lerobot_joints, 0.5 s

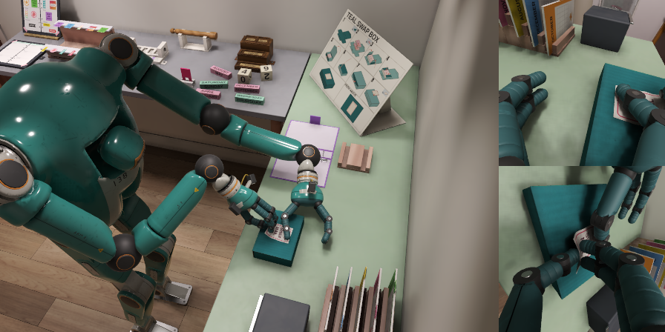R joints 44 1 -35 96 -12 -94 49, 533 10 62, 67 -5 -74, 74 -5 67, 0, tips 0 -10 144, 12 5 146, -12 5 146. L joints 61 12 1 33 83 -72 3, 634 16 44, 19 -92 -35, -97 -23 8, 84, tips 0 51 146, 12 -50 147, -12 -51 147. Torso joints 474. Base. Camera 719 -611 989, -24 64 -73, 95 30 -5
{"right_j1.pos": 44.4, "right_j2.pos": 0.6, "right_j3.pos": -35.2, "right_j4.pos": 96.5, "right_j5.pos": -12.1, "right_j6.pos": -94.3, "right_j7.pos": 48.9, "right_grip.pos": 0, "right_thumb_x.pos": 0.0, "right_thumb_y.pos": -10.1, "right_thumb_z.pos": 144.3, "right_index_x.pos": 11.5, "right_index_y.pos": 5.1, "right_index_z.pos": 145.5, "right_middle_x.pos": -11.5, "right_middle_y.pos": 4.8, "right_middle_z.pos": 145.7, "left_j1.pos": 61.3, "left_j2.pos": 11.8, "left_j3.pos": 1.4, "left_j4.pos": 32.8, "left_j5.pos": 83.2, "left_j6.pos": -72.1, "left_j7.pos": 3.3, "left_grip.pos": 67, "left_thumb_x.pos": 0.0, "left_thumb_y.pos": 51.0, "left_thumb_z.pos": 145.6, "left_index_x.pos": 11.5, "left_index_y.pos": -50.4, "left_index_z.pos": 146.9, "left_middle_x.pos": -11.5, "left_middle_y.pos": -50.5, "left_middle_z.pos": 146.8, "t1.pos": 474.3, "forward.pos": 0.0, "left.pos": 0.0, "turn_left.pos": 0.0}

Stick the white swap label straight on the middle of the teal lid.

{"right_j1.pos": 44.6, "right_j2.pos": 0.6, "right_j3.pos": -35.1, "right_j4.pos": 96.5, "right_j5.pos": -12.1, "right_j6.pos": -94.3, "right_j7.pos": 48.8, "right_grip.pos": 0, "right_thumb_x.pos": 0.0, "right_thumb_y.pos": -9.2, "right_thumb_z.pos": 144.0, "right_index_x.pos": 11.5, "right_index_y.pos": 5.5, "right_index_z.pos": 145.5, "right_middle_x.pos": -11.5, "right_middle_y.pos": 4.6, "right_middle_z.pos": 145.5, "left_j1.pos": 60.2, "left_j2.pos": 12.6, "left_j3.pos": 1.6, "left_j4.pos": 32.9, "left_j5.pos": 83.8, "left_j6.pos": -74.4, "left_j7.pos": 1.1, "left_grip.pos": 68, "left_thumb_x.pos": 0.0, "left_thumb_y.pos": 52.0, "left_thumb_z.pos": 145.9, "left_index_x.pos": 11.5, "left_index_y.pos": -50.7, "left_index_z.pos": 146.9, "left_middle_x.pos": -11.5, "left_middle_y.pos": -50.9, "left_middle_z.pos": 146.8, "t1.pos": 474.3, "forward.pos": -0.1, "left.pos": 0.0, "turn_left.pos": 0.0}
